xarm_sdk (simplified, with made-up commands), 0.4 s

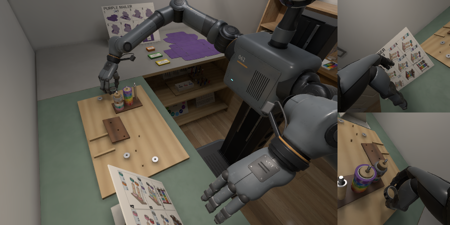R 625 -379 87, 1 -1 -100, 82 57 0, 38, tips 17 16 124, 26 72 125, 6 70 124, -13 40 66. L 498 321 269, 0 0 -100, -100 0 0, 96, tips 17 13 122, 29 -106 123, 6 -107 125, -18 -107 121. Base. Camera 707 388 660, -34 -62 -71, -90 44 5
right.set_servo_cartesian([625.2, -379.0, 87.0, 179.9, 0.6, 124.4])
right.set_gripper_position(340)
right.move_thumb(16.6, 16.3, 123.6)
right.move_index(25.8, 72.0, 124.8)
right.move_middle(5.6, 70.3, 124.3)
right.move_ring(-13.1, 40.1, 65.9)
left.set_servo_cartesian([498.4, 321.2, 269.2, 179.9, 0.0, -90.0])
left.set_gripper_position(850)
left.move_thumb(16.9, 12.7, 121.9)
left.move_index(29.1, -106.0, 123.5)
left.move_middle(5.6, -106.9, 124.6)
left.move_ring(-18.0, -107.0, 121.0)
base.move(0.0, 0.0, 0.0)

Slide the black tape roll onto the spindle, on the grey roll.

right.set_servo_cartesian([619.0, -317.8, 159.7, 180.1, 0.3, 143.8])
right.set_gripper_position(201)
right.move_thumb(17.8, 30.2, 121.4)
right.move_index(25.8, 67.0, 123.8)
right.move_middle(5.6, 63.3, 122.6)
right.move_ring(-13.2, 40.1, 60.7)
left.set_servo_cartesian([498.6, 321.7, 269.1, 179.9, 0.0, -90.0])
base.move(-0.1, 0.0, 0.0)
